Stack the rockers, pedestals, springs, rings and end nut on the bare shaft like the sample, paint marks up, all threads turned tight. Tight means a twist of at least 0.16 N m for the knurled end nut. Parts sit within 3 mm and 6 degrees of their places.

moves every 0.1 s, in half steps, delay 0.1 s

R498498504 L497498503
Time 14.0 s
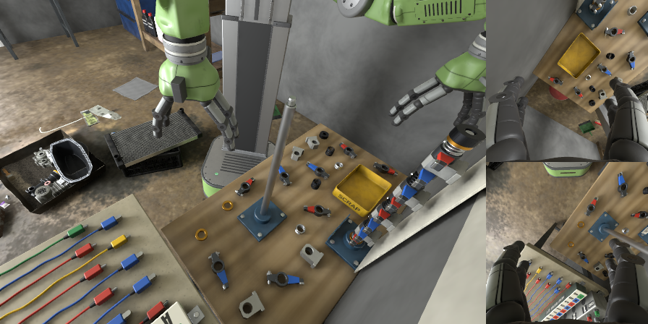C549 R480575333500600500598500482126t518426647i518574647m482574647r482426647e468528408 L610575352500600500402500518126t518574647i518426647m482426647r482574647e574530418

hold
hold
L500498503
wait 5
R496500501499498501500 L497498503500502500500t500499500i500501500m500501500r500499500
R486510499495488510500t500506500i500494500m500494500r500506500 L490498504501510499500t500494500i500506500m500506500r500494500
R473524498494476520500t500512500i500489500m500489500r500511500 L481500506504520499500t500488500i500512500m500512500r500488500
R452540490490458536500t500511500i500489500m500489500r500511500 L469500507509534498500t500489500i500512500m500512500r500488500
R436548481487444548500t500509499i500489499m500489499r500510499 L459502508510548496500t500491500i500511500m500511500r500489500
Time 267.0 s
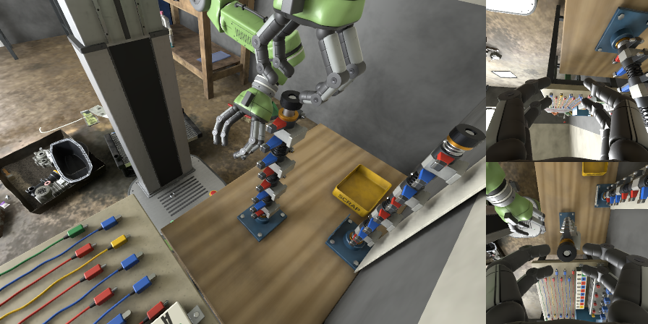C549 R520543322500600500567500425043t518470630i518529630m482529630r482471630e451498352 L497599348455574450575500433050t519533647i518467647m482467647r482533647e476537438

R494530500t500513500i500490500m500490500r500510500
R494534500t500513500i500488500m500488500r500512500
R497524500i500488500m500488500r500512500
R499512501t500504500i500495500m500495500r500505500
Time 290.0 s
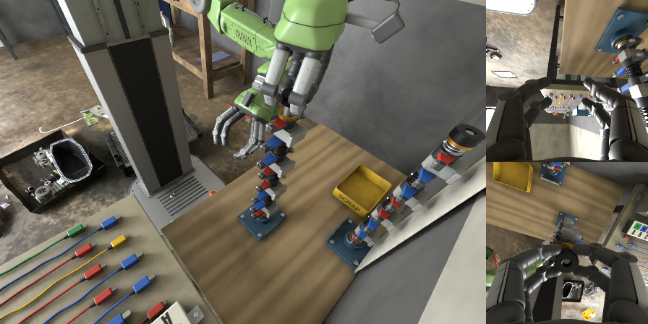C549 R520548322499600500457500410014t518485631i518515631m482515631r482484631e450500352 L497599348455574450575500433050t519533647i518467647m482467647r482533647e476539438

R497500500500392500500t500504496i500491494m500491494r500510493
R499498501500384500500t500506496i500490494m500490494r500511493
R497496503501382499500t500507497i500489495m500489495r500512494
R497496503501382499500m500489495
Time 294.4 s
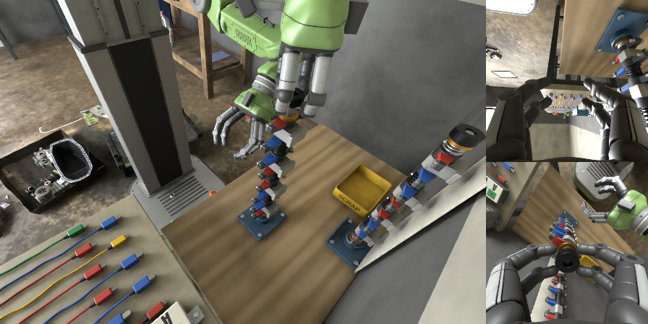C549 R520548322500600500521500598026t519479630i518521630m482521630r482478631e450501352 L497599348455574450575500433050t519533647i518467647m482467647r482533647e476538438

R499500501500618500500e501500499
R497498503500618500500e500502500
R497498500500618500500e501500499
R497498500500618500500e500500500
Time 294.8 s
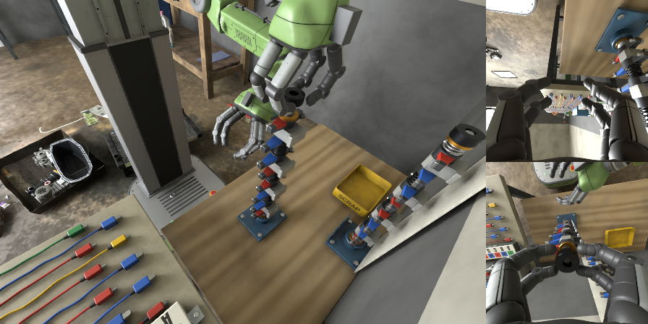C549 R520548322500600500587500549026t519479630i518521630m482521630r482478631e450501352 L497599348455574450575500433050t519533647i518467647m482467647r482533647e476538438

R497498500500618500500e501500499
R497498503500618500500e500500500
R497500503500618500500e500500500
R499498501499618499500e500502500
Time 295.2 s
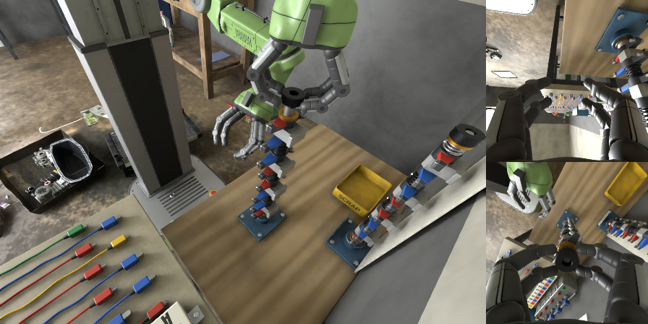C549 R520548322500600500590500457026t519479630i518521630m482521630r482478631e450500352 L497599348455574450575500433050t519533647i518467647m482467647r482533647e476538438

R497498500499618499500e501500499
R497498500500618500500e501498499
R497500500500618500500e501500499
R499500501500618500500e501502499
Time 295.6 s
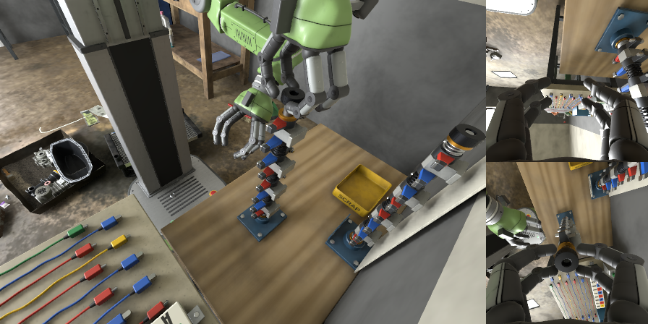C549 R520548322500600500527500404026t519479630i518521630m482521630r482478631e450500352 L497599348455574450575500433050t519533647i518467647m482467647r482533647e476538438

R499498501500616500500e500500500
R497498503500600500500
R496498501499578499500
R496498501499544499500e499498501
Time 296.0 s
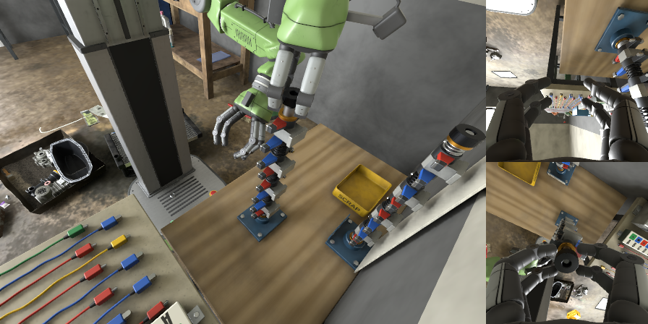C549 R520548322499600500453500412026t519479630i518521630m482521630r482478631e450499352 L497599348455574450575500433050t519533647i518467647m482467647r482533647e476538438

R497498500500516500500
hold
hold
R499500501500496500500t500502500i500498500m500497500r500503500
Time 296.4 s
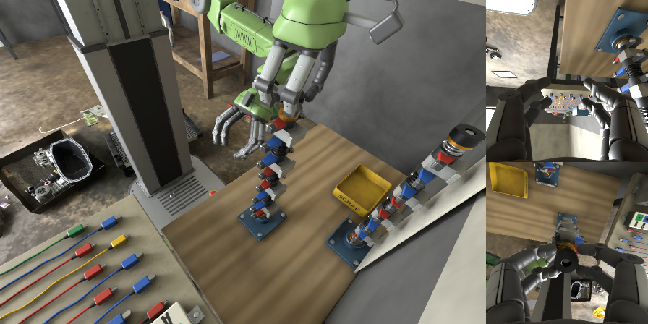C549 R520548322499600500442500419026t519479630i518521630m482521630r482478631e450499352 L497599348455574450575500433050t519533647i518467647m482467647r482533647e476538438

R497500503500492500500t500505500i500495500m500495500r500505500
R497498503500488500500r500505500
R496498501500482500500i500495500m500495500r500505500
R497498500500458500500t500502500i500495500m500496500r500505500
